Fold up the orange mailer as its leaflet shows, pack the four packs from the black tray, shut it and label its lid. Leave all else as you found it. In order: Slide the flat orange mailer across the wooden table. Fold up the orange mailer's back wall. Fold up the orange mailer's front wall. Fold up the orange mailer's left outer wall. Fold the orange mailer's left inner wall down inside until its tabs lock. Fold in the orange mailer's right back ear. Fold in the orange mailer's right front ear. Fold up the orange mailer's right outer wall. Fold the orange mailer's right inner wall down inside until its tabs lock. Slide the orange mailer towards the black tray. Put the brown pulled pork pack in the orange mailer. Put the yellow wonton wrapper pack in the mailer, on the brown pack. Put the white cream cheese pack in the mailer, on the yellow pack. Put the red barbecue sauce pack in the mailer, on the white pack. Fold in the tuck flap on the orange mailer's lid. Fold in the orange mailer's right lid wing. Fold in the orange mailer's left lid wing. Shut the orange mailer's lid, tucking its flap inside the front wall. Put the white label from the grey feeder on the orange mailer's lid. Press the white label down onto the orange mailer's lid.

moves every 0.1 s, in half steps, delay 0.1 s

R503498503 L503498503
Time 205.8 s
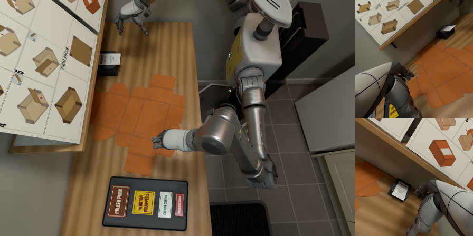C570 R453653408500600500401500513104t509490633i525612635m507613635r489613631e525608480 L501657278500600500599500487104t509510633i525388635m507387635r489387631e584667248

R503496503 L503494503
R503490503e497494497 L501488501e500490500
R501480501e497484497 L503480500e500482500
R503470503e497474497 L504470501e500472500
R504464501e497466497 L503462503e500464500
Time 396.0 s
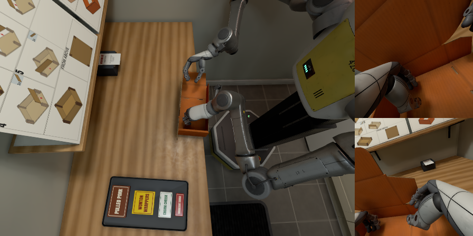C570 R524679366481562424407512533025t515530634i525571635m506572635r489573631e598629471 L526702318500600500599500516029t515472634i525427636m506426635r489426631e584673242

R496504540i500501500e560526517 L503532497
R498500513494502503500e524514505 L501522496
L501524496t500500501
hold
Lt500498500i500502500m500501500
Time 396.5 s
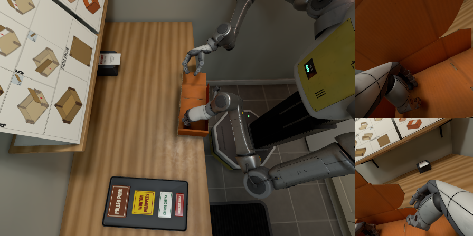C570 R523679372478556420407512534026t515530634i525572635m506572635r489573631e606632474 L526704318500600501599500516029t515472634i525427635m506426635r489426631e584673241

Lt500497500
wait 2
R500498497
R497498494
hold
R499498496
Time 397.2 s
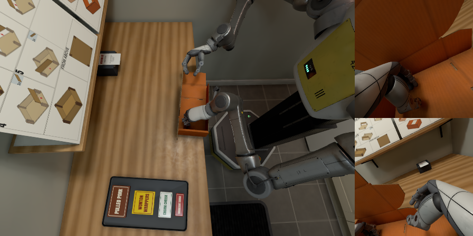C570 R523679371478556420407512534026t515530634i525572635m506572635r489573631e605632473 L525704318500600501599500516029t515472634i525428635m506427635r489426631e584674241

hold
hold
R481542518501520501500e524566482
R461582535501538504500e548630457
R448586536500538503500e539626448
R441564526500528503500e508584451
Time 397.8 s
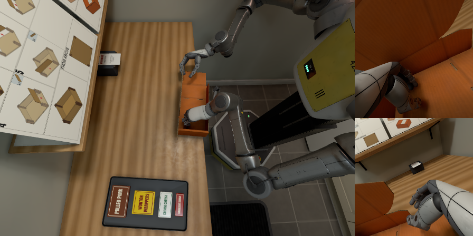C570 R515691377463556426415510551026t515530634i525572635m506572635r489573631e611650467 L525704318500600501599500516029t515472634i525427635m506427635r489426631e584674241

R430538511e475542463
R427520496501502501500t500498500i500501500m500501500r500501500e455516471
R441508468497488503500e451510472
R464502443491476505500i500502500m500502500r500502500e462514472
R495500443487472507500t500497500i500503500m500503500r500503500e489520480
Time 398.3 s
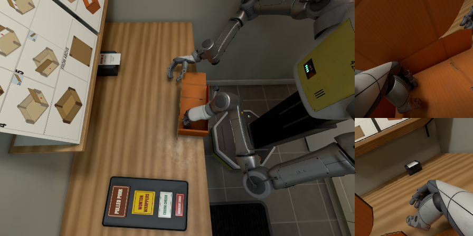C570 R500697372464553423413510548029t515528634i525573635m506573635r489574631e603657459 L525704318500600501599500516029t515472634i525428635m506427635r489426631e584674241

R521498458481472507500t500498500i500502500m500502500r500502500e517522489
R534498472479476507500t499496500i500504500m500504500r500504500e534524495
R536498479481478507500t500498500i500502500m500502500r500501500e534524495
R527498476484480504500t499494500i500504500m500504500r500504500e521522493
R519498473486480503500t499496500i500501500m500501500r500501500
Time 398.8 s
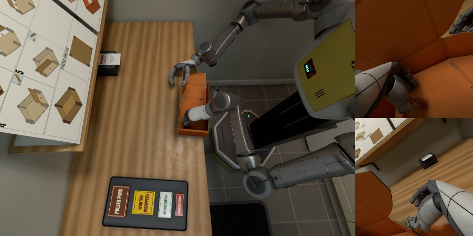C570 R508696364479538410404510526037t514525634i525578635m506578635r489578631e608662457 L525704318500600501599500516029t515472634i525427635m506427635r489426631e584674241

R512498469489480503500t499492500i500504500m500504500r500504500
R508498468491482503500t499494500i500501500m500501500r500501500
R504498463493482501500t498491500i500504500m500504500r500504500
R501500458494482500500i500502500m500502500r500502500
R494500450496488499500t498490500i500505500m500505500r500505500
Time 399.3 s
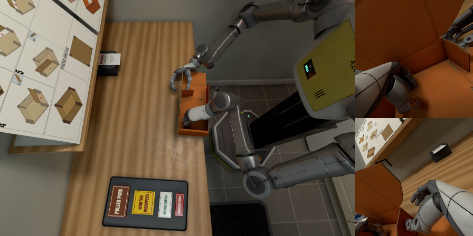C570 R510695355495530405401510508049t513517634i525582635m506582635r489583631e604664454 L525704318500600501599500516029t515472634i525428635m506427635r489426631e584674241

R487500443499494499500t498490500i500505500m500505500r500506500
R470500443
R460502447m500502500
R465504464t500501500i500501500
R482502484t501503500
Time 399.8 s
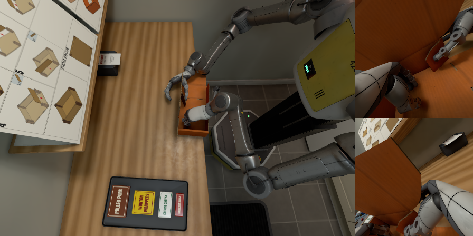C570 R503696342498529404401511505065t511506634i525587635m506587635r489589631e594666445 L525704318500600501599500516029t515472634i525428635m506427635r489426631e584674241

R508498509t501505500
R532496528t500503500i500499500m500499500r500499500
R547494552503502500500t500506500i500497500r500496500
R548494570504504499500t501504500i500501500m500502500r500501500
R541494583510506496500m500502500
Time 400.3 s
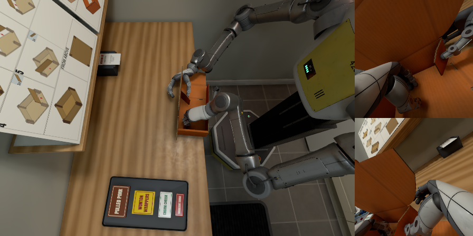C570 R511695352496531405401511508058t512512634i525586635m506587635r489587631e603663454 L525704318500600501599500516029t515472634i525427635m506427635r489426631e584674241

R529494583513506493500i500503500
R517496553509504495500
R507500519
Lt500498500
hold
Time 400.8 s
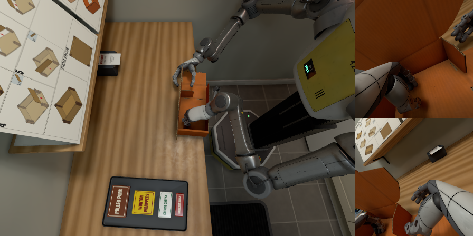C570 R515694364494537407402514512060t512513634i525589635m506589635r489589631e608655462 L525704318500600501599500516029t515472634i525427635m506427635r489426631e584674241

hold
Lt500497500
hold
R499502499
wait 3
R546490514501510499500t500499500i500501500m500501500r500501500
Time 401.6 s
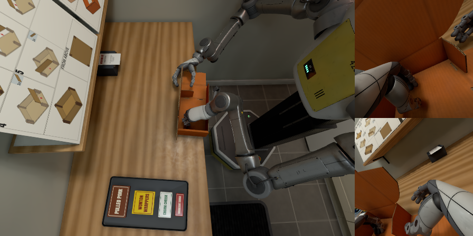C570 R515695364494537407402514511060t512513634i525589635m506589635r489589631e608655462 L525704318500600501599500516029t515472634i525428635m506427635r489426631e584674241

R591484526501518496500m500502500r500502500e593496533
R615484525500524494500t500498500i500501500e624508525
R614490515496526496500i500501500 Lt500496500
R617500504493528496500i500501500m500501500r500501500
R617504495492528497500
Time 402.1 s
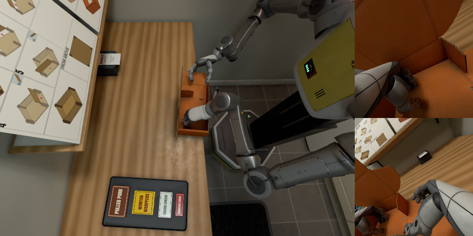C570 R541692369476537410407518532063t512512633i525590635m506591635r489591631e639660465 L526704318500600501599500516029t515472634i525427635m506427635r489426631e584673241

R608506488493522498500e645540455
R594506482496516499500e618526456
R569506467500508497500e574522462 Lt500498500i500501500
R543504450504502499500e526526467
R507502438509500497500 Lt500499500
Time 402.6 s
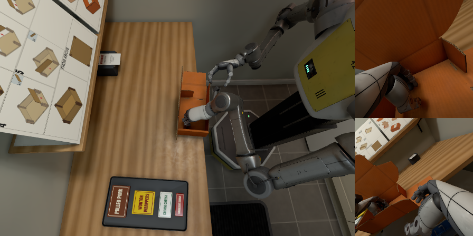C570 R562693363466536413412520543064t512511634i525591635m506591635r489592631e664668455 L526704318500600501599500516028t515472634i525427635m506427635r489426631e584674241

R477498439510498496500
R451494461507496496500
R438492485501492499500e408500514 Lt500497500i500502500
R434492489500486500500
R434494480500482500500i501503500 Lt500496500
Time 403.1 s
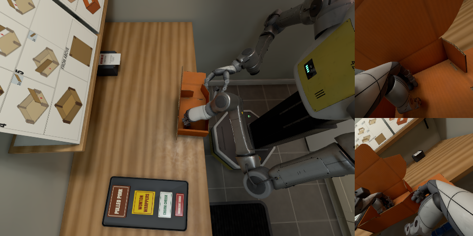C570 R551692354471540413410520539062t512511633i524588635m506591635r489592631e643672455 L526704318499600501599500516029t515472634i525427635m506427635r489426631e584674241

R446494464501476499500
R461496448501472499500i501504500
R486498442500470500500
R505502442500470500500e429480501 Lt500497500
R522502451501476501500e453486500
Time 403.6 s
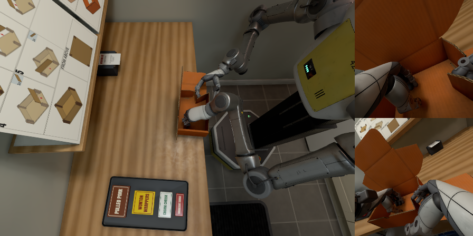C570 R545692341493540409403520517065t512511634i525593635m506591635r489592631e620668456 L525704318500600501599500516029t515472634i525428635m506427635r489426631e584674241

R528502465503484500500t500502500m500498500r500498500 Li500501500
Rt500504500i499498500m500499500r500495500 Lt500498500
R499500504500498500500t500505500i499497500
R475498532499502499500t500505500i500497500m500498500r500496500
R459496559500508497500i500497500r500499500 Lt500497500
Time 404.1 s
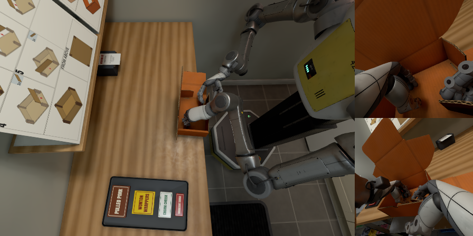C570 R546692340498541409403520511059t513516634i525591635m506590635r489587631e617666457 L525704318500600501599500516029t515472634i525428635m506427635r489426631e584674241

R466494563500518494500t500503500i500497500m500497500r500499500
R485492553499526490500t500502500i500497500e531492515
R496492545499536484500t500503500i500497500m500498500
R502494542498542483500t500503500m500498500
R509498538496544484500i500498500m500498500r500499500
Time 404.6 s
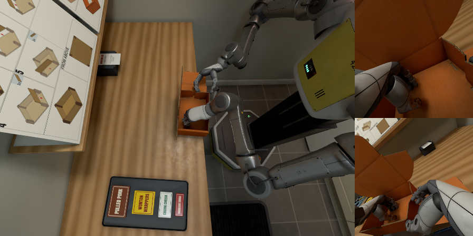C570 R541690354480541411411530534050t514520634i525586635m506587635r489586631e626664461 L525704318500600501599500516029t515472634i525428635m506427635r489426631e584674241

R521502536493544490500t500500501i500497500m500497500r500497500e573542472
R552512534492544497500t500501500i500495500m500495500r500495500e618554456
R581522530490546504500t500502500i500495500m500495500r500495500e680568419
R585534519486548508500t500501500i500500501m501500500e718572366
R569546508481546510500t500504500i500499500m500500499e717558322
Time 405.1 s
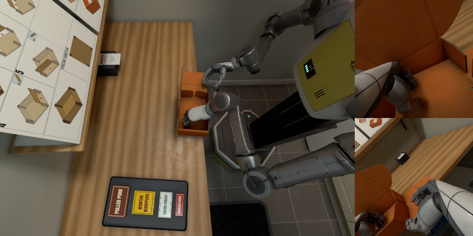C570 R554694364447534422431536563043t514522634i525581636m507581635r489581631e661678444 L525704318500600501599500516029t515472634i525427635m506427635r489426631e584674241

R542566498477540508500t500500501i500498500m500498500e687538293
R519580493476532507500t500502499i500497499m500499500e636522286
R495574491480522505500t500499500m500498501e570516327
R473554492489514505500m500499500e513518390
R451528498
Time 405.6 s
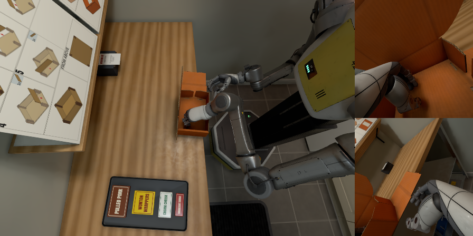C570 R556710363428518433445544571041t514523634i525579635m507580635r489580631e689685401 L526704318499600501599500516028t515472634i525427635m506427635r489426631e584674242

R441510502
R459500501
R484500498 Lt500498500
R499500499
hold
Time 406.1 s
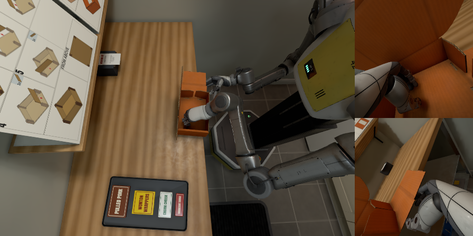C570 R548711363427518433445544571041t514522634i525579635m507579635r489580631e681689401 L526704318500600501599500516029t515472634i525427635m506427635r489426631e584674241

R499494501499500499500t500499500i500501501m500501500r500501500 Lt500497500
R497470506493492493500e485498553
R497444508486482488500t500498500i500502500m500502500r500501500e462490611
R498434507480466488500m500501500e434470671
R499436504479452490500r500501500e407444703
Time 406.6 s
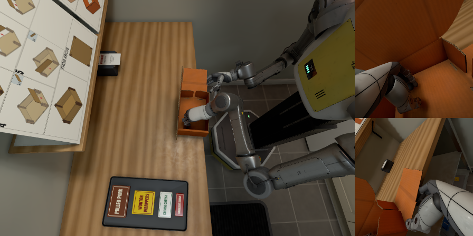C570 R548701364437515423440553560045t514521634i524582635m507581635r489581631e674687421 L526704318499600501599500516029t515472634i525427635m506427635r489426631e584674242

R493442496480446491500t500499500i501500500m500501500e381420703
R488448487483444491500t500498500i501500500r500502500e361400681
R483456483486442491500m500501500e346384654
R481464480487442490500t500498500m500502500r500502500e332370628
R478476483489446491500e328366596
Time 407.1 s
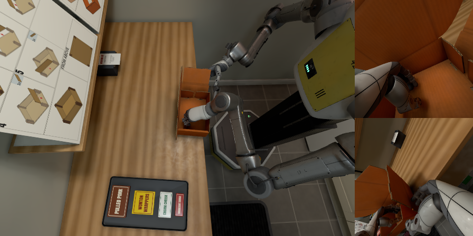C570 R547689359482504402426566516049t513519634i525584635m507583635r489584631e639662464 L526704318500600501599500516029t515472634i525427635m506427635r489426631e584673241

R475484483490450493500e328364563
R465488487493458496500t500499500
R445492492499470499500
R429496499504480499500t500499500i500502500m500501500r500501500
R415498501508490500500
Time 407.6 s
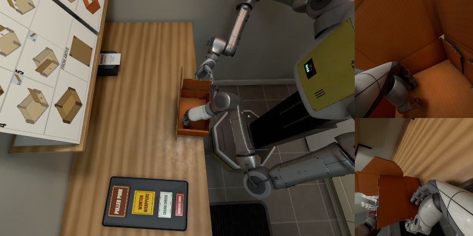C570 R538686356514498401428569488050t513517634i525583635m507584635r489584631e599633470 L525704318500600501599500516029t515472634i525428635m506427635r489426631e584673241

R422498503510496502500t500498500i500505500m500502500r500503500
R449498499509500497500t500497500i500506500m500503500r500503500
R475500494510506487500m500502500
R492500491510514476500t499496500i500507500m500504500r500504500
R499498490512520469500t500498500i500505500m500502500r500502500
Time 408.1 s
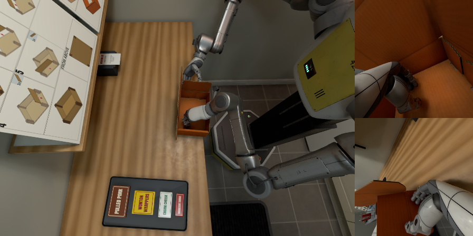C570 R526686356512505401434575496058t513514634i525588635m507588635r489589631e587624467 L525704318500600501599500516029t515472634i525428635m506427635r489426631e584673241

R502498490512524463500t499495500i500508500m500505500r500505500e507508502
R504500487513526465500t500498500i500504500m500502500r500502500e511522500
R506500483516524473500t499496500i500505500m500503500r500503500e517542498
R505498482520524483500i500501500e520562489
R505496482527526491500i500498500e519578479
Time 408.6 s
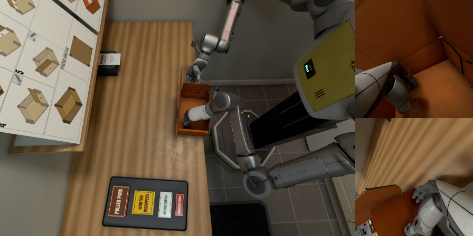C570 R526687354492518402457588519069t512509634i525596635m507592635r489593631e591632467 L525704318500600501599500516029t515472634i525428635m506427635r489426631e584674241

R505498479531526498500e515590466
R503500477532524505500e508596453
R500504477532524511500t500502500i500497500m500498500r500498500e505600442
R502510479532522513500t500503500m500499500e508604431
R502514482531520518500t500509500i500495500m500498500r500496500e513600427
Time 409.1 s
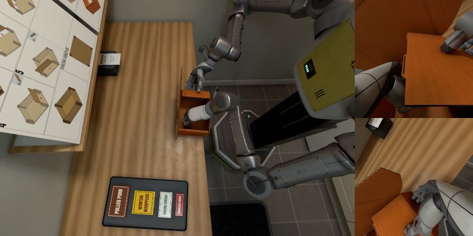C570 R526688350472543414461576551068t512508634i525592635m507592635r489592631e593655455 L525704318500600501599500516029t515472634i525427635m506427635r489426631e584674241

R503516486529516522500t501515499i500492500m500496499e521590433
R503516492525512523500t500511499i500495500r500495500e525574443 L503522497
R501516496518506519500t500505500i500499500m500499500e528554460
R500514497511504514500t500506500i500496500m500496501r500496500e520534475 L501504496501502499500
Rt500506500r500495500e513518488 L497470494507504499500
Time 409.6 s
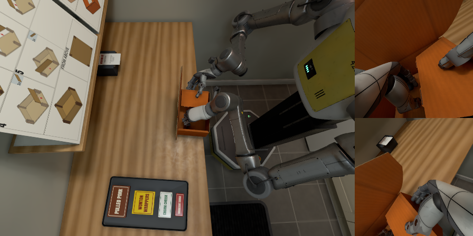C570 R526692349457552426454558567056t513515634i525585635m507588635r489586631e598670443 L526704318500600501599499515027t515471634i525427635m506427635r489426631e584674241

R500504500503502503500t500507500m500496500r500495500 L496436496513504499500t500499500
Rt500507500i500497500m500497500r500495500 L500416500514502500500t500503500i500498500m500499500
Rt500505500r500496500 L505420509516500499500i500498500
Rt499503500i500498500 L505448511511500500500
R503502500t499502500i500499500m500499500 L501480507
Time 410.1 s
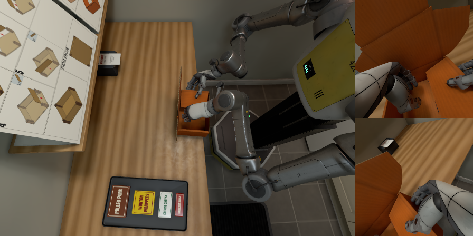C570 R525692349456552427454557568050t513517634i525583635m507583635r489579631e599671442 L525688319501599513599497514030t515472634i525427635m506426635r489426631e582671240

Rt499501499
Rt499501499i499500500 L501500499
R501498499t499501500i500501500m500501500 L501498499
Rt499501500
Rt499501500
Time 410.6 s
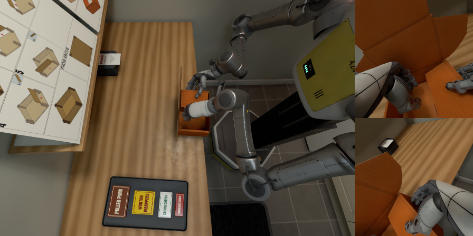C570 R525692349456552427454557568052t513515634i525584635m507584635r489579631e599671442 L525687319501599513599497514030t515472634i525427635m506426635r489426631e582671240

hold
R506502500 L504484504503500500500
R508502503501500501500e514510497 L505462511507500499500
Re516512496 L505464511507498499500
Ri500501500m500501500r500504500 L503482506
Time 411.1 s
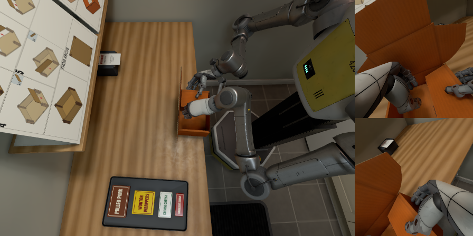C570 R526692349456552427454557568053t513515634i525584635m507584635r489579631e601673442 L525682321501599517599496514030t515472634i525427635m506426635r489426631e580670242

R503500500t500499500i500504500m500503500r500509500
hold
Ri500502500r500505500
Rt500501500
hold
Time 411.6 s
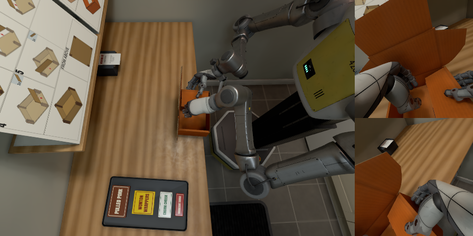C570 R526692349456552427454557568058t512513634i525587635m507587635r489588632e601673442 L525682321501599517599496514030t515472634i525427635m506426635r489426631e580670243

L501498496
hold
Rt500502500
hold
hold
Rt500502500 L506494533508500500500
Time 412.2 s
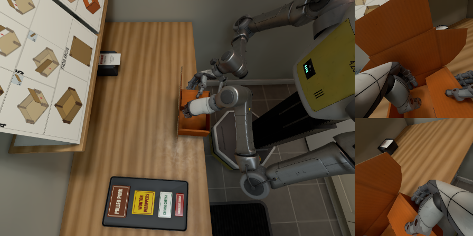C570 R526692349456552427454557568058t512513634i525587635m507587635r489588632e601673442 L525682321501599517599496514030t515472634i525427635m506426635r489426631e580670242

Rt500503500 L509492564514498500500
L509500561518496499500
Rt500501500i500498500m500499500r500499500 L506516538524496499500
R503500500497496500500t500505500r500495500e508504503 L504544518524498499500e538530488
R501498501493492498500t501510499i499495499m500497499r500494500e520506506 L503564509518500499500
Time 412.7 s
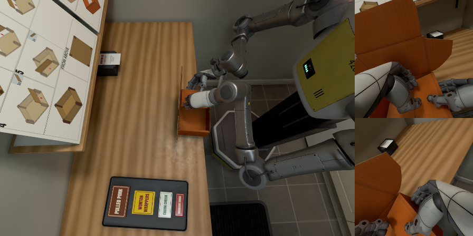C570 R526692349457552426453557567056t513514634i525586635m507586635r489586632e602673442 L526685334502594533598492516030t515472634i525427635m506426635r489426631e584676249

R500498508482484493500t501515498i499493499m500496499e536504518 L503562511
R498496516471476490500t501517497i499492499m500496499e546496531 L501548516
R498494518462470487500t499505499i500497500m500499500e536474549 L500538523
R498492518459470484500t499505500i500493500m500496500r500497500e516450563 L499530525
R500490514465474487500t499504500i500494500r500495500 L498520521
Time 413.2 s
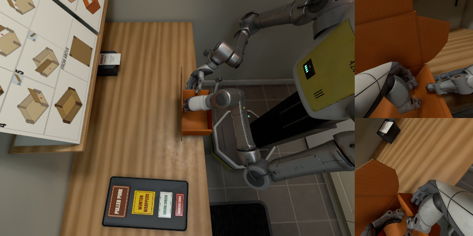C570 R527691352479533408449577539041t515525633i525581635m507583635r489581632e610669452 L526697339502593537598492515029t515472634i524428635m506426635r489426631e589680250

R501490510475480491500t499502500i500496500r500495500 L498514516
R501492501486490497500i500497500m500497500r500495500 L501508518
R500496494496496499500t499496500i500501500m500502500r500506500 L505506526
R502498487t499492501i500504500m500503501 L506506533i501498501
R502498482i500504501m500504501 L506510538i502498501
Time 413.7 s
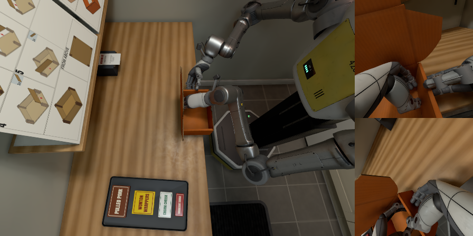C570 R527689354488524404450582526040t514524634i525580635m507580634r489581632e610663457 L525699343501593536598492517029t515472634i523427635m506426635r489426631e589680254

Ri500504501 L506510533
R500500500500500500500 L500500492500500500500t500500501
Ri501502500m499502501 Li503500501
Rm500501501 Li502501500
Ri500499500m500499500 Li500501500
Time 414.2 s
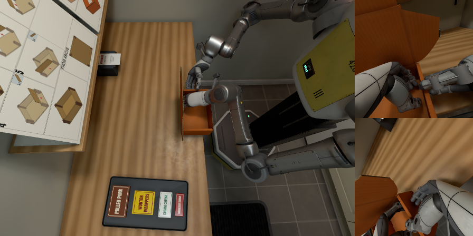C570 R526690354488524404450582527048t513520634i525584635m506584636r489583632e610663457 L525699344501593537598493517030t515472635i526425636m506426635r489426631e589681255

Li499501499
hold
Ri500499500
hold
R501498496 L501500501
R503498489497498500500 L505504517501502499500
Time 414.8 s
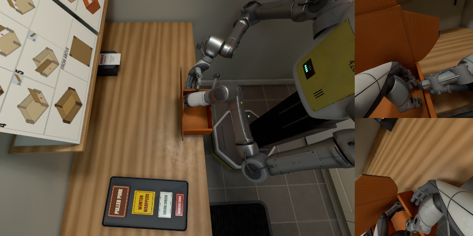C570 R526690354488524404450582527047t513519634i525582636m506583635r489583632e610663457 L525699344501593537598493517029t515472635i525427635m506426635r489426631e589681255

R503500483 L507506527501504499500
R504500487497498500500 L505502520
L507500513
R504500490 L506502506
R504504493 L504502501i502501501
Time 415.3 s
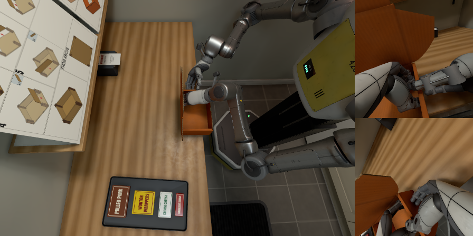C570 R526690354488523403450583526047t513520634i525583635m507583635r489583632e610663457 L526700347501593536598492516029t515471634i523426635m506426635r489426631e589681257

R503508494 L503502500t500501499
R504514496i499500500 L503504500501502499500
R504522496 L503504500t500501500i502501500
R503526494 L503504500
R503526494m500502502
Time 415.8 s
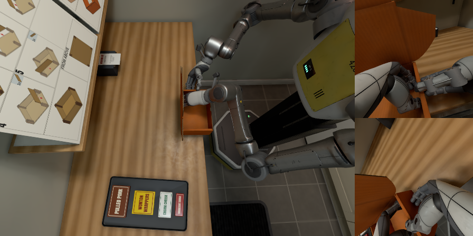C570 R526693354489522403450583525049t513516634i524582635m507581635r489583632e611664456 L526701346502593537598492516030t515473634i525427636m506426635r489426631e589681257

R506526494t501506500
Rt502510500 Lt500499500i501500500
R507516493t502515499m499504501
Rt503518499m499505501
Rt503520499
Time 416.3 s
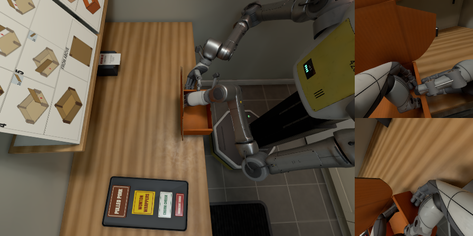C570 R526695354489521403450583524057t512508634i524582635m506580635r489583632e611664456 L526701346502593537598492516029t515472634i525427636m506426635r489426631e589681257

Rt504522499m500505502
Rt504524498
R507510493t504526498 L503498503500500500500
R507494493501494501500t505528497m500505502 L506494506500494500500
R504480493501488501500t505528497 L507492507503490500500
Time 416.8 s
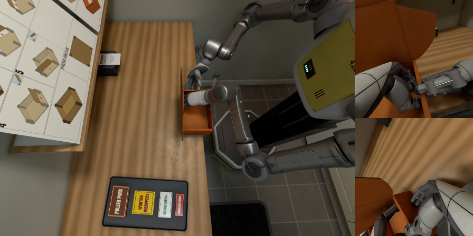C570 R526694354489521403451584524055t512511634i524582635m506583635r489583632e610663457 L526701346502593536598492516029t515472634i525426636m506426635r489426631e589681258

R502478493500488503500t505526496m500501501 L506490506503492500500
R499484490500490503500t504522496i501497500m500496500 L503490506501494501500i501503499e494496508
R493490490t503516496m500492499 L496492504i501505499
R485496490499494501500t502512497m501490499 L487496504501498501500
R473498490t502509498i500495500m501489499 L476496507i501506499
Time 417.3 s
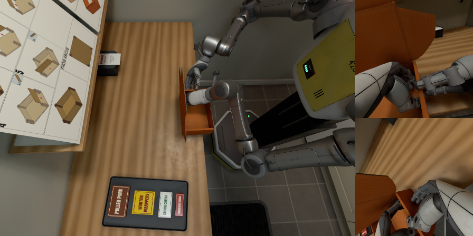C570 R525690354496523403449583522043t515529633i525585636m506591637r489583632e605659458 L525700346499593536597492524031t515472634i525424636m506426635r489426631e589681260

R463498491499496501500t501506499i500494500m501488499 L465496506503500500500
R453498492t501505499m500487498e456488486 L456496506i501506498
R446498490t501503499i500495499m500488498e451486483 L449496505i501506499
R438498490t500503499m500489498 L439496503501502501500
R442498489t500502500 L442496503
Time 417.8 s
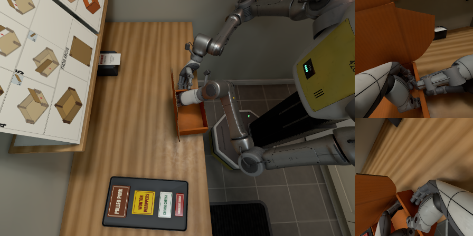C570 R514690354498523403448583521040t515526633i525581635m507582635r489583632e595656455 L513700346499593537596491525029t515472634i524427635m506426635r489426631e583677262

R465496489499498501500t500502500i500498500 L467496504
Rt500501500i500499500 L493496504
Rt500501500m500497500 Li502502499
Rt500501500i500501500
Rt500500499m500499501 Li502501500
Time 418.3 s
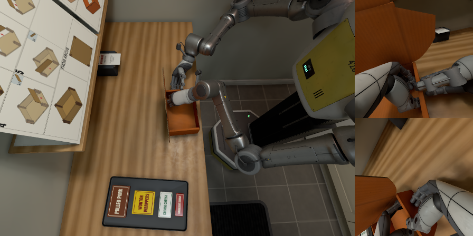C570 R507690354498523403448583521039t514523634i525579635m507578634r489583632e592655454 L507700346498593537596492525028t515472634i525428635m506426635r489426631e581676263

Rt500499500i500502501m500500501
Rm500501501
Rt500499501i500503501m500502501 Li501501500 B501501500
Rt500498501m500502501 Li501501500 B501502500
Rt500498500i500503500m500503501 Li501501500 B502504500
